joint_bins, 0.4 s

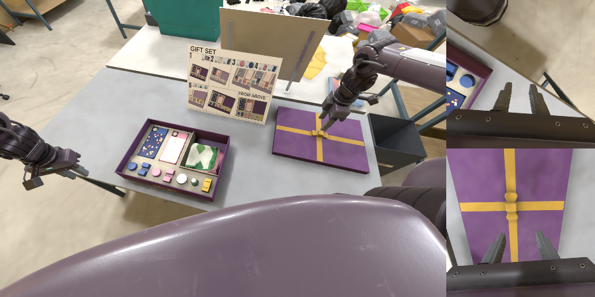R joints 108 74 -128 80 -71 9 30, 444 -524 139, 0 1 -100, -91 41 0, 53. L joints 103 71 -120 96 -72 2 -65, 446 416 137, 0 0 -100, -2 100 0, 30. Torso joints 811. Base. Head -14 60. Camera 120 -17 685, 48 -12 -87, -24 -97 0

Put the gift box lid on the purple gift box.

86 118 144 87 149 139 117 115 128 128 128 128 128 128 128 70 128 128 128 128 128 128
